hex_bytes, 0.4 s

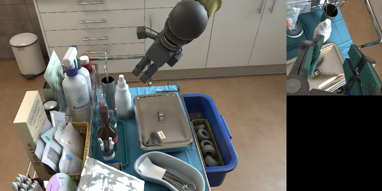R 4 432 650, -40 82 41, 54 -15 83, 48. Camera 1504, -1 64 77, 100 1 0

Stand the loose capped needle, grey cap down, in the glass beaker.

78FAE2A2197C55A5B4A4B
